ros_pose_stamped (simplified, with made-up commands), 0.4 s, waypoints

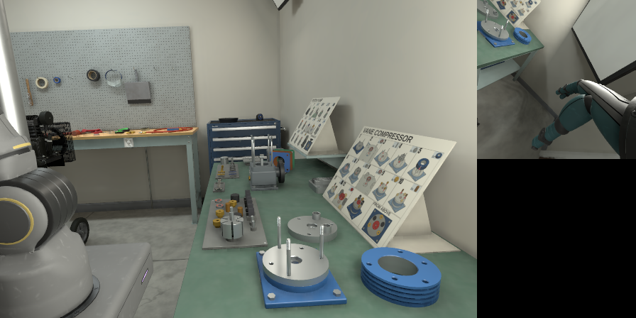R 168 -332 295, 0 0 -100, 100 0 0, 81, tips 13 -10 103, 20 89 104, 5 90 105. Base. Camera 359 -405 368, 4 98 -20, 100 -4 -4
pose: {position: {x: 0.1678, y: -0.3315, z: 0.2950}, orientation: {x: -0.707, y: -0.708, z: -0.001, w: 0.000}}
gripper: {position: 0.0806}
thumb: {thumb_x: 0.0126, thumb_y: -0.0103, thumb_z: 0.1033}
index: {index_x: 0.0199, index_y: 0.0889, index_z: 0.1043}
middle: {middle_x: 0.0053, middle_y: 0.0896, middle_z: 0.1053}
base: {forward: 0.0000, left: 0.0000, turn_left: 0.000}

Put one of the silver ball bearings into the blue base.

pose: {position: {x: 0.2681, y: -0.2684, z: 0.3171}, orientation: {x: -0.650, y: -0.757, z: 0.031, w: 0.055}}
base: {forward: 0.0000, left: -0.0001, turn_left: 0.000}
